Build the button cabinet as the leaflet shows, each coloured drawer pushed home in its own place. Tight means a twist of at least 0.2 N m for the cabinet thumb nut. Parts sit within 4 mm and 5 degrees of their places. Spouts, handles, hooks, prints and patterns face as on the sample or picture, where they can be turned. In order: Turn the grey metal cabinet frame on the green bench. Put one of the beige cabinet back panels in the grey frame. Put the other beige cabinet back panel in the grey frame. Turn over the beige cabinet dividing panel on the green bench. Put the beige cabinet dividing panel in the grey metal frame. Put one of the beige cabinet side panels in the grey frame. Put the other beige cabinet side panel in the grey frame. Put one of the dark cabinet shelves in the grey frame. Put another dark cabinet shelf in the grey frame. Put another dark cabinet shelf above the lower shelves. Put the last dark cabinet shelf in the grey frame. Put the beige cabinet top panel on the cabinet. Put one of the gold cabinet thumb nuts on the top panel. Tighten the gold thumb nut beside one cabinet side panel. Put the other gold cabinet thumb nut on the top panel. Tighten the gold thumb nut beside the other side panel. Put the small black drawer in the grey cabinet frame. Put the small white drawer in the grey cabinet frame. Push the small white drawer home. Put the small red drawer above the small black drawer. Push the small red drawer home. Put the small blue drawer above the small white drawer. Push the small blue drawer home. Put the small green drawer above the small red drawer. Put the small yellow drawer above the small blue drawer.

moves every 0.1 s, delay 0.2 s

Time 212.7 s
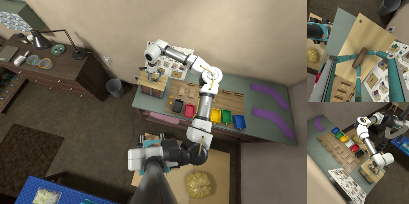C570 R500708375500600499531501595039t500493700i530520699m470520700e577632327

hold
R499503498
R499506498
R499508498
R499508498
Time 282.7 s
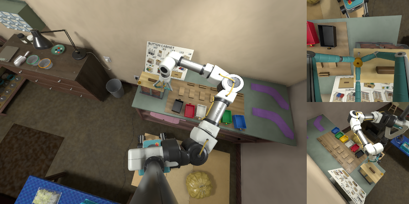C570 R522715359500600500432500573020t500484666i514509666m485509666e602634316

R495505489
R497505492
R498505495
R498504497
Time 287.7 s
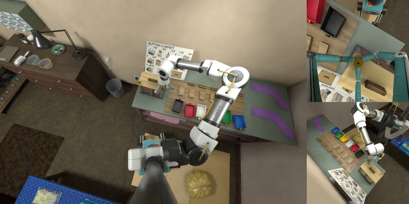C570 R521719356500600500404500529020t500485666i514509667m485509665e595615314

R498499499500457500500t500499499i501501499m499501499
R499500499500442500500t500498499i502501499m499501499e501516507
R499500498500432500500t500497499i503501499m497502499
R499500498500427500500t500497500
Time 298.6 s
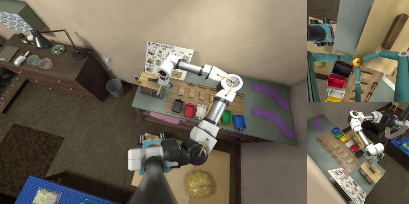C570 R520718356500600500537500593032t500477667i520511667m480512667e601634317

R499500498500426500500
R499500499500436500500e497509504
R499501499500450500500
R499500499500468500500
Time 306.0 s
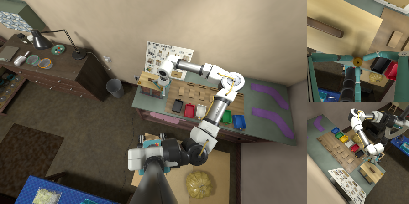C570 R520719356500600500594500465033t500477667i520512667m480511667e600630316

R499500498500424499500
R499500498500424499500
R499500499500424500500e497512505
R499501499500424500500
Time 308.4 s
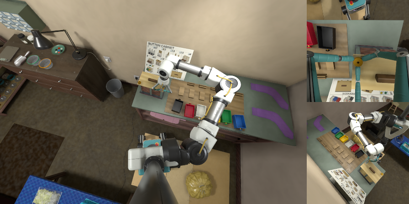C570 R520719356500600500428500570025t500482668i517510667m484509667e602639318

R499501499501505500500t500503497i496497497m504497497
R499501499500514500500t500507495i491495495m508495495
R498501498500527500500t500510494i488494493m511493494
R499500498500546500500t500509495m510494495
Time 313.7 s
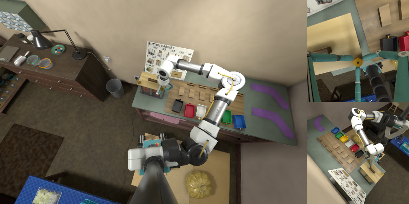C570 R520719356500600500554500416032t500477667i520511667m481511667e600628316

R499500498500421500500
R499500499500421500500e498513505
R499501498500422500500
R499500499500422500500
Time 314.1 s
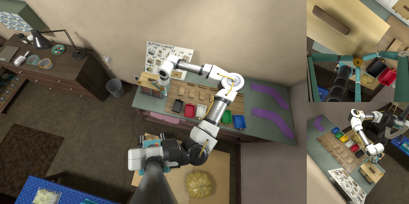C570 R520719356500600500599500485032t500477667i520511667m481511667e600631316

R499501498500422500500e497512505
R499500499500424500500
R499500498500434500500
R499500498500448500500
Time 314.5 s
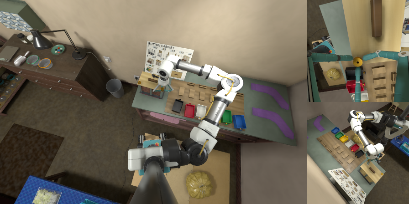C570 R520719356500600500576500565032t500477667i520511667m481511667e601633317

R499501498500467500500
hold
hold
hold
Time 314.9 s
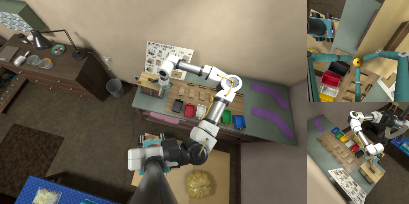C570 R520719356500600500531500595032t500477667i520511667m481511667e601636317

R499500499501499500500
hold
hold
hold
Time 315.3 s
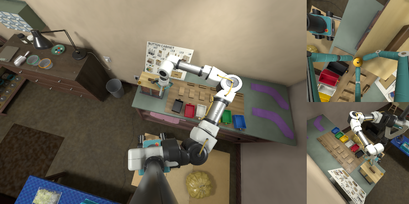C570 R520719356500600500528500596032t500477667i520511667m481511667e601636317

hold
R499500498500501500500t500505500i496498500m504497500
R499500498500502500500
R499500498500503500500t500505500i496498500m504498500
R499500499500503499500t500500501i496498500m504498500
R499500499500503499500t500502499i498499499m502499499
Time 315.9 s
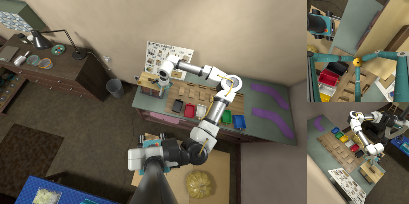C570 R520719356500600500528500596025t500481667i517510667m484509667e602636317

R499501499500505500500t500506496i494497496m506496496
R499501498500513500500t500510494i490495494m510494494
R499500498500525500500i489494494m511494493e495500503
R499500499500543500500m510494494
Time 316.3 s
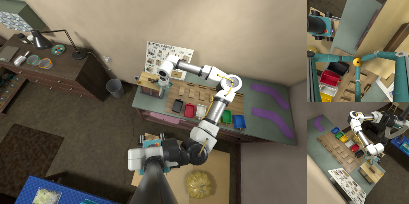C570 R520719356500600500532500595022t500482667i516509667m485509667e601636317

R499500499500559500500
R499500499500569500500e494497503
R499500499500574500500
R499500499500576500500e494493502
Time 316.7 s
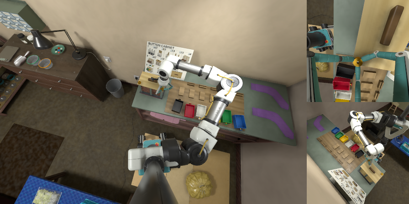C570 R520719356500600500566500575021t500483666i515508666m486508667e601634317

R499500499500577500500
R499500499500577500500
R499500499500577500500
R499500499501577500500e494494502
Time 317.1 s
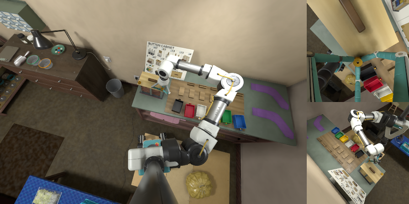C570 R520719356500600500600500504021t500483666i515509666m485508667e600631317

R499500499501577500500
R499500498500577500500
R499500499500575500500
R499500499500565500500e493496503
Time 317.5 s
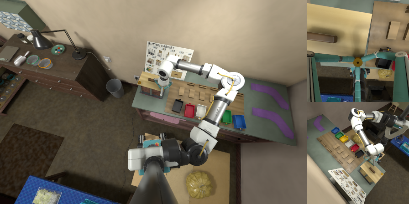C570 R520719356500600500569500428021t500483666i515509666m485508667e600629316

R499500498500552500500
R499500498500533500500
hold
R500500498500507500500
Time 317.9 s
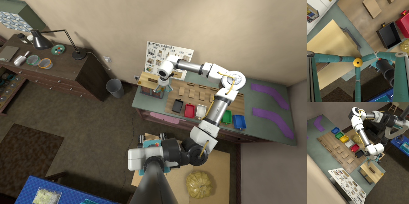C570 R520719356500600500503500400021t500483666i515509666m485508667e599626316

hold
hold
hold
R499500499500498500500t500506497i492496496m508495496
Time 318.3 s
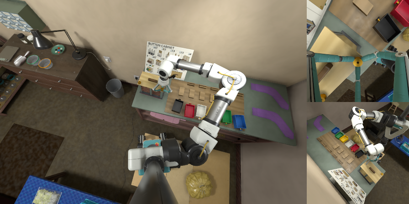C570 R520719356500600500488500401021t500483666i515508666m485508667e599625316

R499500499500496500500t500502499i497498499m503498499
R499500498500495500500t500499500i501500500m499500500
R499500498500495500500t500499500i501500500m499501500
Rt500498500i502501500m499501500
Rt500498500i502501500m498501500
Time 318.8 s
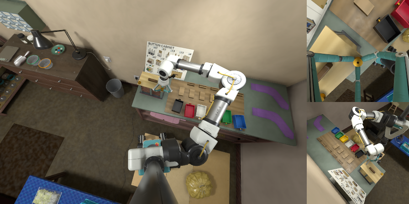C570 R520719356500600500491500400023t500482667i516509667m484509667e599626316

R499500499501499500500t500497500i503501500m497502500
Ri502501500
hold
Rt500499500
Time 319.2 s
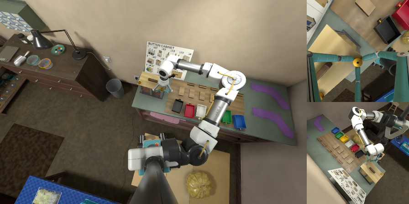C570 R520719356500600500494500400029t500479667i518510667m482510667e599626316

hold
hold
Ri501501500
hold
Rt500500501
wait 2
R499499498t500505500i496498500m504498500
hold
Rt500505500i496498500m504498500
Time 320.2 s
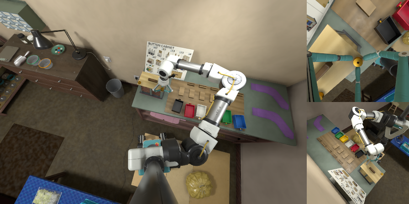C570 R520719356500600500494500400033t500477668i520512667m481511667e599626316

R499499498t500505500i496498500m504497500
Rt500500499m500499500
R500500498500502500500t500504497i496497498m505497497
R499500498500511500500t500513492i487492492m514492491
R499500498500521500500t500516490i484491489m518490488
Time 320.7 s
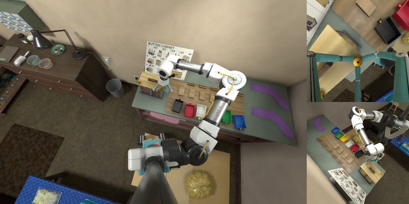C570 R520719356500600500494500400023t500482668i516509668m484509668e599625315

R499500498500529500500t500515491m517490489
R499499498500533500500t500514492e494498503
R499499498500533500500
R499499498500531500500t500516491i482490489m519488488
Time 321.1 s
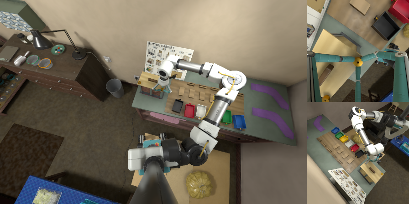C570 R520719356500600500477500403021t500484666i515508667m485509667e599625315

R499499498501527500500t500518489i479489486m521487486
R499499498501523500500t500519488i477488484m523485484
R499499498501520500500
R499499498500517500500
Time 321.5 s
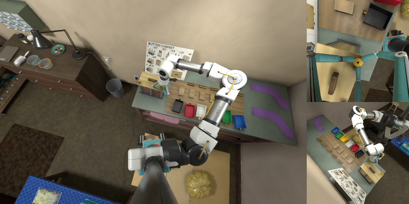C570 R520719356500600500446500416021t500484666i515508667m485509667e598623315

R499499498500515500500
R499499498500514500500
R499499498501514499500
R499499498501514499500
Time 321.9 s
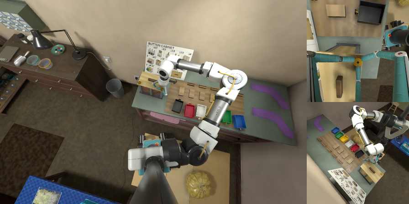C570 R520719356500600500430500428021t500484666i516508667m486510667e598623315

R499499498501514499500t500519489i475490484m522484484
R499499498500514500500
R499499498500513500500e493500504
R499499498500513500500
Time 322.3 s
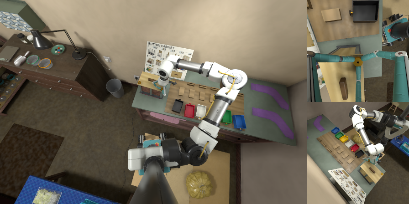C570 R520719356500600500420500439021t500484666i516507667m486510667e598622315

hold
R499499498501506500500i474491484m521482484
hold
hold
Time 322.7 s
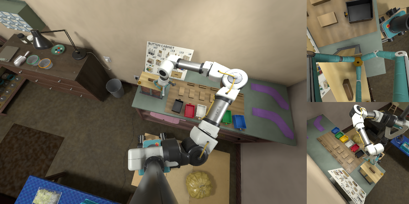C570 R520719356500600499413499450021t500484666i517507667m486511667e597621314

hold
Rt500518489i473492483
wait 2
R499498498i473493483m520481483
hold
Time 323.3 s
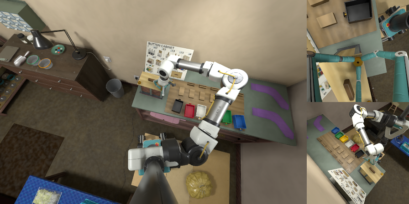C570 R520719356499600500412499452021t500484666i516507667m486511667e597621314

hold
R499498498501505499500
R499498498501508499500
R499498498500508499500
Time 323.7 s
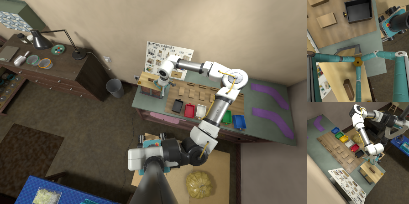C570 R520719355500600500413499452021t500484666i516507667m486510667e597621314

Rt500518490i472494483m520480483
hold
R499498498501502500500
hold
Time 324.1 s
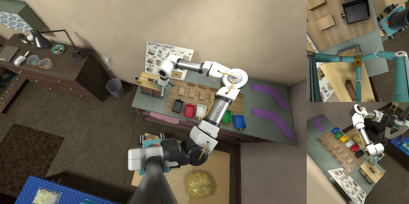C570 R520719355500600499410500457021t500484666i516507667m486510667e597620314

hold
Rt500514493i478495487m517486488
Rt500505498i492498497m506494497
Rt500499500i500500501m500500501
Ri501501500m499500500
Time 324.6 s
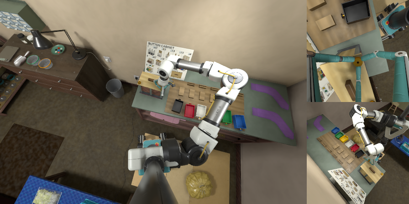C570 R520719355500600500409500458021t500484666i516507667m486510667e597620314

Rt500498499i501501499m498501499
Rt500498499i502501499m498501499
R499500498t500495500i504503500m495502500
Rt500494500i505504500m494502500
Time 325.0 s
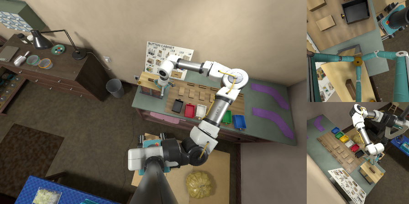C570 R520718356500600500409500458025t500482667i517508667m485511668e597620314

Rt500496501i503503500
Rt500498501m498500500
hold
hold
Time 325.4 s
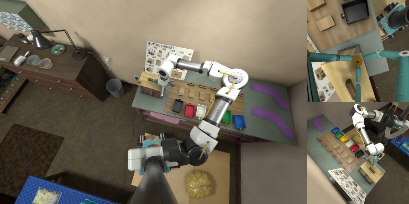C570 R520718356500600500409500459038t500475667i522512667m478513667e597620314

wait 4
R499501498
hold
R499502499
R499501499
hold
hold
R499494498
R499487498
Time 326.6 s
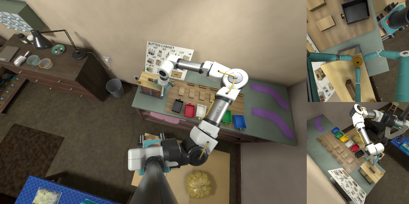C570 R520719356500600500409500459038t500475667i522512667m478513667e597620315

R499475498
R499466498
R499465498
R499469499
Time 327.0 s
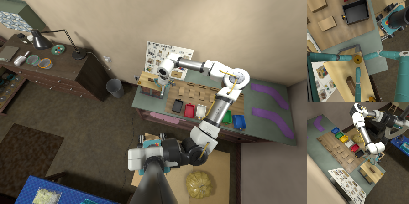C570 R520714356500600500409500459038t500475667i522512667m478513667e597619314

R499478498
R499486499
hold
hold
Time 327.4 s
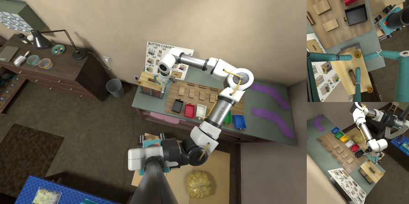C570 R520705356500600500409500459038t500475667i522512667m478513667e598615312

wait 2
Rt500499501i500501501
R499500498t500491510i507504510m493504510
Rt500469525i525515525m475514525
Rt500447528i546527529m454526529
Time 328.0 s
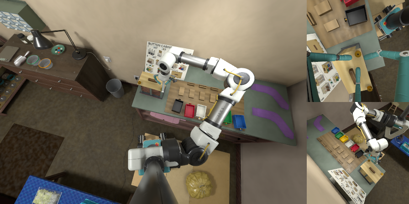C570 R520703356500600500409500459038t500474668i522512667m478513667e598615311

Rt500449518i549529518m451528518
Rt500471506
Rt500485500i513507500m487507500
hold
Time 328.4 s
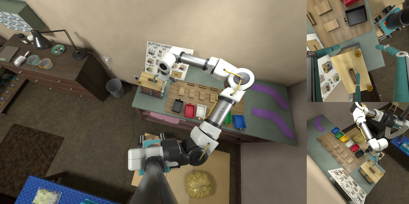C570 R520703356500600500409500459150t500418699i571541700m429541699e598615311

hold
Rt500503499i497498499m503498499
Rt500511502i491495502m511494503
Rt500524506i479488506m521488506
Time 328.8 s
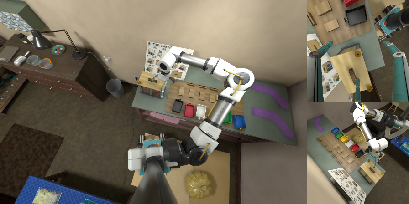C570 R520703356500600500409500459175t500404699i584548699m417548699e598615311

Rt500524505i479488505m521488505
Rt500524504i479488504m521488504
Rt500521501i479488502m521488502
Rt500518500i479488501m521488501
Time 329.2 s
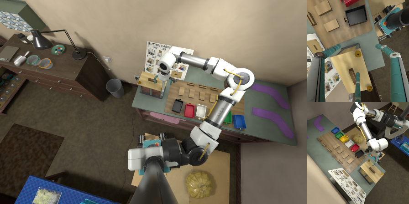C570 R520703356500600500409500459126t500431705i561535705m440535705e598615311

Rt500513499i481489500m517490500
Rt500510498i486492498m512493498
Rt500509498i491495498m509495498
Rt500508497i493496497m507496497
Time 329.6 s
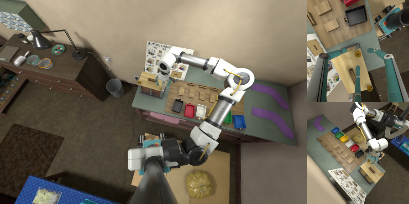C570 R520703356500600500409500459072t500454705i535520706m464520706e598615311

Rt500508497i494496497m506497497
Rt500507497i494497497m506497497
Ri495497497m505497497
R500500498t500502499
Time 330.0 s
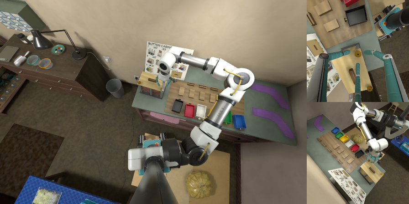C570 R520703356500600500409500459049t500466701i525514702m474515702e598615311

R506500495499497500500
R515500491497493501500
R532501485494484503500
R548505481491476505500e539525483
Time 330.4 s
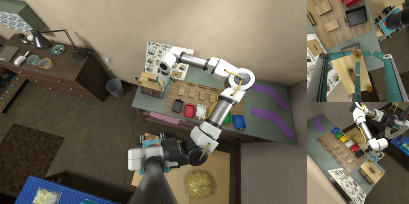C570 R521703355500600500410500457041t500469700i521512700m478512700e599615311

R559520482489470507500e544535481
R562538485489467508500e539541484
R559555489490468509500
R556565491491470509500
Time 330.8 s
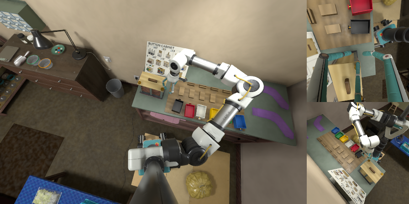C570 R536706350496599490424490436041t500469700i521512700m478512700e611621305

R553569492492472509500
R549568492493474509500
R539561493494480507500
R527550494496486505500
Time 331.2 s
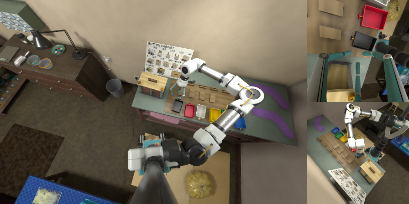C570 R553726347491597477450476417041t500469700i521512700m478512700e622635299

R515535496498492503500e496516508
R506522497
hold
R499505498
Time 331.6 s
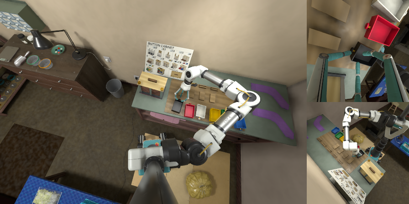C570 R561741345489595471465469412041t500469700i521512700m478512700e625644297

hold
hold
hold
hold
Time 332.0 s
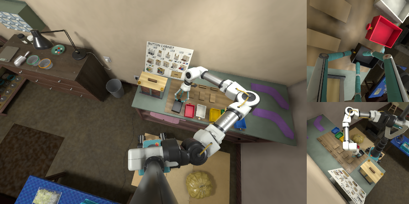C570 R562743345489595471466469411041t500469700i521512700m478512700e625645298

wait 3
R500505499
R500510499
R500515499
R500517500
R500514501
R500510501
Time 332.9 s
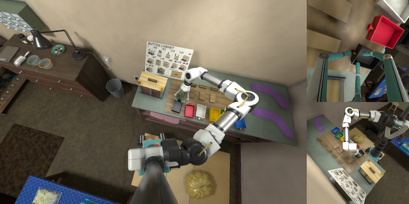C570 R562745345489595471466469411041t500469700i521512700m478512700e624646298

R500506500
hold
hold
hold
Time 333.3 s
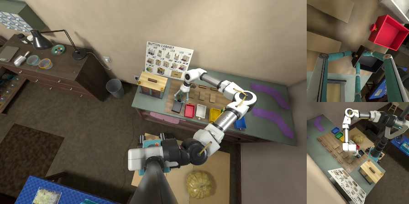C570 R562749345489595471466469411041t500469700i521512700m478512700e624647299

R499500499t500507500
Rt500506501
Rt500506501
Rt500507500
Rt500508500
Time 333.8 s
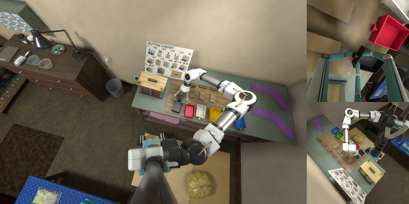C570 R562749346489595471466469411037t500474700i521512700m478512700e624647299

Rt500508499
Rt500509499
Rt500510498m501498499
Rt500511497i500497500m501497499
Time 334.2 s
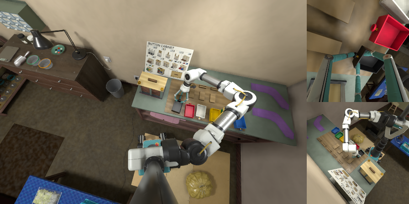C570 R562749346489595471466469411033t500481701i521513700m478513700e624647299

Rt500513496i499494499m502494498
Rt500513496i499492499m502492499
Rt500513496i499489499m502489499
hold
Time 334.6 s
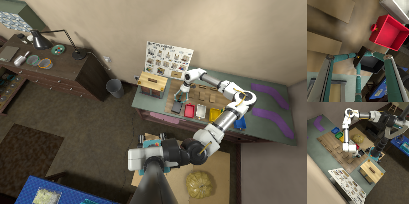C570 R562749346489595471466469411032t500484700i522515700m479515699e624647299

hold
R499491498
R499482498501498500500
R494469495502493501500
